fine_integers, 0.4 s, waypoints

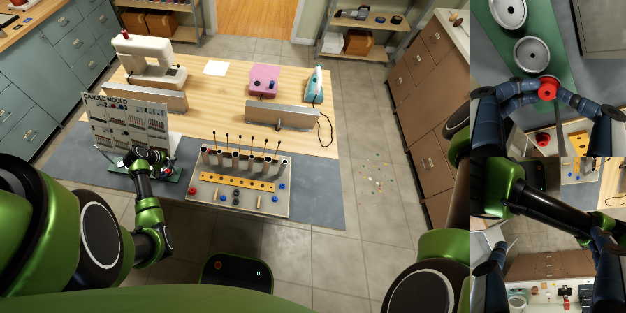R 233 -343 1587, 0 0 -100, 100 0 0, 126, tips 0 -75 146, 12 74 147, -12 74 147. L 479 414 887, -1 -2 -100, 89 -46 0, 20, tips 0 19 129, 12 -18 130, -12 -18 130. Base. Head 10 59. Camera 100 11 1769, 51 9 -86, 18 -98 0
23295,-34296,158722,-22204,-22198,50,12610,0,-7483,14560,1152,7361,14675,-1151,7361,14675,47892,41405,88653,26717,16251,-313,2014,0,1918,12876,1151,-1819,12970,-1152,-1792,12977,0,0,0,1824,10258

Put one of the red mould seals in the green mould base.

23370,-34246,158720,-22215,-22195,55,12610,0,-7483,14560,1151,7360,14675,-1151,7360,14675,47901,41350,88491,26720,16234,-352,2512,0,2214,12855,1152,-2149,12945,-1151,-2122,12970,-8,0,-1,1814,10256
